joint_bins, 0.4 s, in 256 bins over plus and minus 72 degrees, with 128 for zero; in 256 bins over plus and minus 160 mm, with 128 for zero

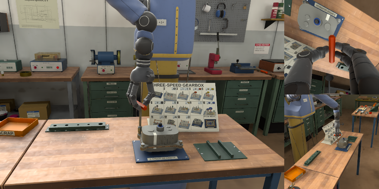R joints 112 30 -136 107 -53 6 -132, 750 -216 209, 4 -4 -100, 41 -91 5, 12, tips 0 -17 176, 15 17 178, -15 18 177. Torso joints 912. Base. Camera 1659 -272 552, -95 6 -31, 6 100 2

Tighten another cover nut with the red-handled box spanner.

123 131 134 127 123 125 120 1 128 128 128 128 128 128 128 128 128 129 128 128 128
